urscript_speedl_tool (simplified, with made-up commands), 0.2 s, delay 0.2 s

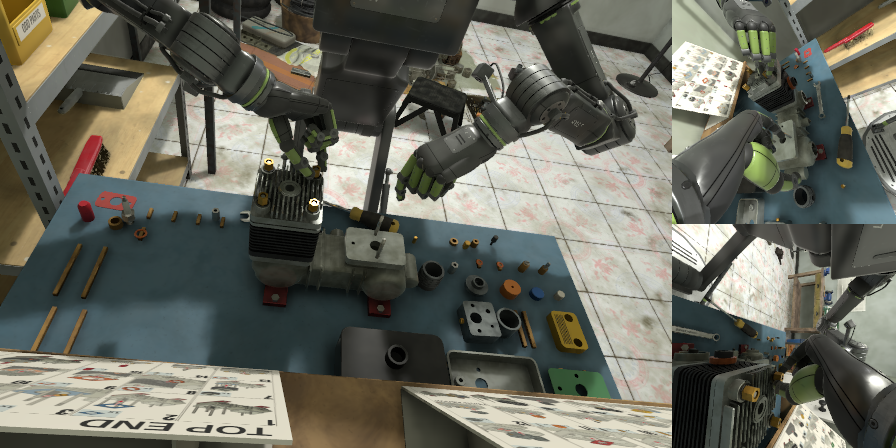R 47 439 499, 47 76 -44, 69 0 73, 2, tips 15 34 125, 16 60 126, 7 43 74, -10 40 66, -22 39 59. L 233 480 519, 0 100 0, 95 0 30, 39, tips 15 -10 124, 15 -84 125, 7 -43 74, -10 -40 66, -21 -39 60. Base. Camera 662, 13 74 66, 98 -18 0

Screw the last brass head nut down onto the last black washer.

right: speedl(in_tool([0.000, 0.000, 0.000, 0.00, 0.00, 0.00]), a=5)
right: rq_move(255)
right: set_thumb([0.029, 0.100, -0.118])
right: set_index([0.034, -0.089, -0.128])
right: set_middle([0.000, 0.000, -0.008])
right: set_ring([0.000, 0.000, -0.008])
right: set_little([0.000, 0.000, -0.005])
left: speedl(in_tool([0.000, 0.000, 0.000, 0.00, 0.00, 0.00]), a=5)
left: rq_move(151)
left: set_thumb([0.000, 0.000, 0.000])
left: set_index([0.000, 0.000, 0.000])
left: set_middle([0.000, 0.000, 0.000])
left: set_ring([0.000, 0.000, 0.000])
left: set_little([0.000, 0.000, 0.000])
set_base([0.000, 0.000, 0.00])
